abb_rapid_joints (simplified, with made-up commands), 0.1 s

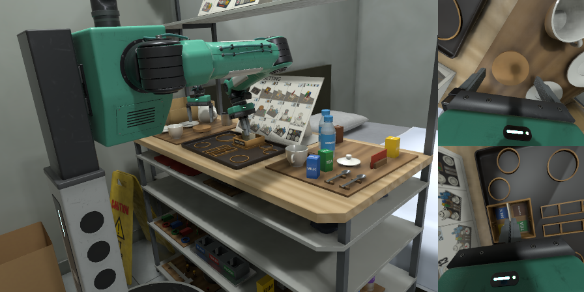R joints 90 2 -110 77 90 -90 -12, 586 18 58, -2 -34 -94, -100 5 0, 2. L joints 74 58 -84 98 -100 83 -113, 589 362 70, 0 0 -100, -45 89 0, 110. Torso joints 687. Base. Camera -306 -942 427, 58 76 -30, 78 -63 -8
T_ROB_R: MoveAbsJ [90.0,1.6,-110.4,76.6,90.4,-89.6,-12.0], v10, fine, tool0;
T_ROB_R: g_MoveTo 2.3;
T_ROB_L: MoveAbsJ [73.6,58.4,-83.6,98.0,-99.8,83.3,-113.3], v10, fine, tool0;
T_ROB_L: g_MoveTo 110.0;
Set_torso [687.4];
Set_base [0.0,0.0,0.0];

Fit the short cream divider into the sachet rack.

T_ROB_R: MoveAbsJ [89.4,1.3,-110.6,76.1,90.0,-89.3,-12.1], v60, fine, tool0;
T_ROB_R: g_MoveTo 0.0;
Set_base [0.1,0.0,0.0];
